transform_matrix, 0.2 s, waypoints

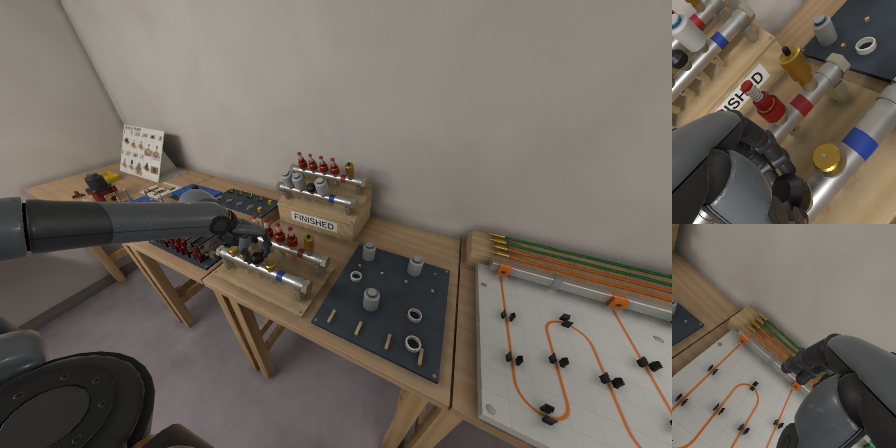R 401 -365 403, -1 0 -100, 100 0 -1, 96, tips 17 -13 122, 29 106 123, 6 107 125, -18 107 121. L 496 435 110, -8 3 -100, -95 31 8, 29, tips 17 -23 124, 26 -69 125, 6 -69 125, -13 -42 57. Base. Head 22 36. Camera 131 32 575, 75 31 -58, 37 -93 0
right matrix: 0.001 1.000 -0.006 0.401 1.000 -0.001 -0.001 -0.365 -0.001 -0.006 -1.000 0.403; gripper: 0.096; thumb: 0.017 -0.013 0.122; index: 0.029 0.106 0.123; middle: 0.006 0.107 0.125; ring: -0.018 0.107 0.121
left matrix: -0.308 -0.948 -0.080 0.496 -0.951 0.307 0.029 0.435 -0.003 0.085 -0.996 0.110; gripper: 0.029; thumb: 0.017 -0.023 0.124; index: 0.026 -0.069 0.125; middle: 0.006 -0.069 0.125; ring: -0.013 -0.042 0.057
base: 0.000 0.000 0.000
head: 0.384 0.621

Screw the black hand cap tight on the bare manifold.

right matrix: 0.001 1.000 -0.006 0.401 1.000 -0.001 -0.002 -0.365 -0.002 -0.006 -1.000 0.403
left matrix: -0.597 -0.798 -0.075 0.498 -0.802 0.595 0.052 0.436 0.003 0.091 -0.996 0.109; gripper: 0.014; thumb: 0.018 -0.038 0.121; index: 0.025 -0.063 0.123; middle: 0.006 -0.062 0.122
